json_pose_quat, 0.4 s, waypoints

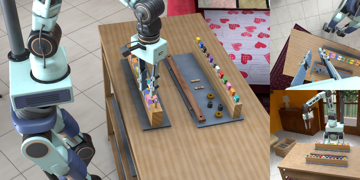R 331 -294 294, 0 0 -100, -54 84 0, 30. Base. Camera 57 -1341 1169, 17 76 -63, 97 -22 -1
{"arm": {"position": [0.331, -0.294, 0.294], "rotation": [0.001, 0.283, -0.959, -0.001], "gripper": 0.030}, "base": [0.000, 0.000, 0.000]}

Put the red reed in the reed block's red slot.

{"arm": {"position": [0.447, -0.218, 0.254], "rotation": [-0.001, 0.429, -0.903, 0.000]}}
